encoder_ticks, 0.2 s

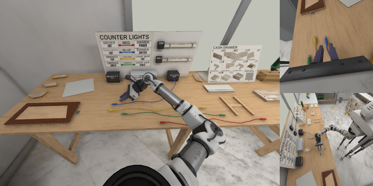R joints 62 77 -78 106 -63 70 -49, 726 78 57, 3 77 -64, 100 -3 1, 20. Torso joints 527. Base. Head -4 41. Camera 254 -6 507, 75 -5 -66, -7 -100 0
2758,2918,1164,3255,1327,2848,1492,20,527,0,0,2048,2002,2514

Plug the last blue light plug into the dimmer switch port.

2727,2903,1134,3263,1294,2810,1506,20,527,0,0,2048,2002,2514
